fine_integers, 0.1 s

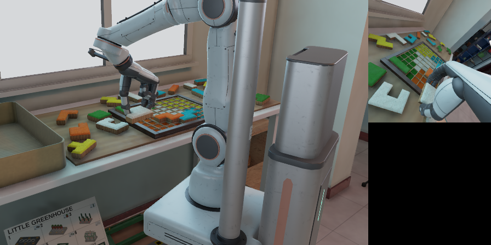R 463 -152 105, 0 1 -100, -16 -99 -1, 63, tips 21 23 177, 34 107 178, 9 108 178, -15 61 80, -31 59 73. Base. Camera -340 865 570, 47 -80 -37, -85 -52 4
46315,-15159,10482,-31208,2571,83,6317,2100,2269,17658,3354,10675,17797,886,10757,17766,-1461,6101,7950,-3126,5919,7257,0,0,0

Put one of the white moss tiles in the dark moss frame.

46041,-19944,10540,-31268,2905,55,4863,2225,4304,17351,3250,9539,17618,861,9807,17558,-1496,6152,7909,-3061,5910,7259,3,-1,0
